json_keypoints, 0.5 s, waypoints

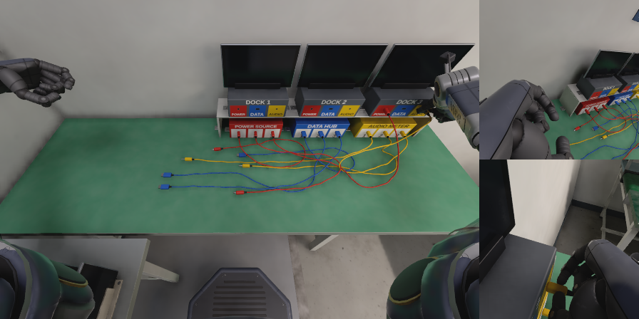R 645 -652 948, 46 -1 -89, -4 -100 -1, 3, tips 15 34 107, 18 59 109, 6 45 62, -10 43 56, -22 42 51. L 479 385 1140, -16 -81 -56, -98 19 0, 12, tips 18 -28 107, 17 -66 108, 6 -43 74, -10 -40 66, -21 -39 59. Base. Head 0 54. Camera 107 0 1408, 59 0 -81, 0 -100 0
{"right": {"points": [590.2, -650.6, 1054.8, 645.4, -640.4, 948.2, 644.6, -663.0, 948.0], "thumb": [15.4, 34.4, 106.5], "index": [18.1, 58.9, 109.0], "middle": [6.4, 45.1, 62.3], "ring": [-10.0, 42.9, 56.1], "little": [-22.0, 42.0, 50.7]}, "left": {"points": [498.0, 482.6, 1206.6, 463.3, 387.8, 1139.8, 494.4, 381.8, 1139.7], "thumb": [17.7, -27.9, 106.8], "index": [17.4, -65.8, 107.8], "middle": [6.3, -43.5, 74.0], "ring": [-10.2, -39.7, 65.8], "little": [-21.5, -39.1, 59.4]}, "base": [0.0, 0.0, 0.000], "head": [0.002, 0.942]}

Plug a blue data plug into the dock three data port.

{"right": {"points": [590.6, -650.7, 1054.5, 645.9, -635.9, 947.9, 644.7, -667.5, 947.6], "thumb": [16.5, 27.3, 107.0], "index": [17.1, 65.7, 107.7], "middle": [6.4, 42.9, 70.8], "ring": [-9.9, 40.8, 62.1], "little": [-21.1, 39.3, 56.0]}, "left": {"points": [498.1, 482.4, 1206.6, 463.4, 387.6, 1139.8, 494.5, 381.6, 1139.7], "thumb": [17.7, -28.0, 107.3], "index": [17.9, -66.1, 107.8], "middle": [6.3, -43.6, 74.3], "ring": [-10.4, -39.8, 66.0], "little": [-21.0, -39.6, 58.5]}, "head": [-0.001, 0.940]}
